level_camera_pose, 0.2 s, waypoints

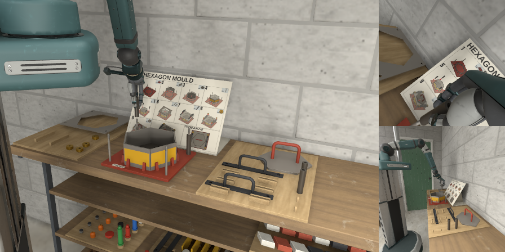R -198 373 1233, 0 100 0, 14 0 99, 9, tips 16 34 124, 21 59 125, 4 58 125. Base. Camera 553, 1 35 94, 100 -3 0
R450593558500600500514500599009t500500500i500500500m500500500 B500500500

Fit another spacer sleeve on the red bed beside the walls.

R450594558499600500514500599000t502510497i499493497m500497499
